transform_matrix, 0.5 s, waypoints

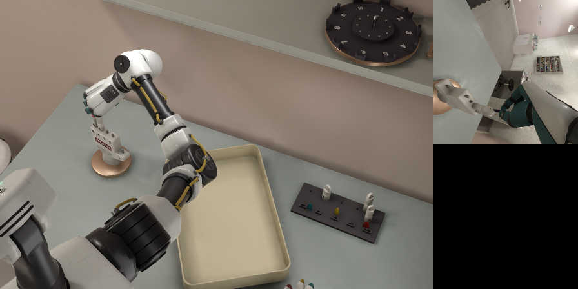R 541 -450 1060, 66 2 -75, -11 99 -6, 0, tips 15 40 124, 17 52 126, 6 45 64, -10 43 57, -22 42 52. Base. Camera -495 101 2290, 45 -44 -78, -71 -71 -1
matrix: -0.746 -0.107 0.658 0.541 -0.123 0.992 0.022 -0.450 -0.655 -0.065 -0.753 1.060; gripper: 0.000; thumb: 0.015 0.040 0.124; index: 0.017 0.052 0.126; middle: 0.006 0.045 0.064; ring: -0.010 0.043 0.057; little: -0.022 0.042 0.052
base: 0.000 0.000 0.000

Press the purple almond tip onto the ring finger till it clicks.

matrix: -0.750 -0.110 0.652 0.541 -0.084 0.994 0.070 -0.453 -0.655 -0.002 -0.755 1.050; thumb: 0.017 0.051 0.121; index: 0.018 0.043 0.123; ring: -0.010 0.042 0.057; little: -0.022 0.041 0.051
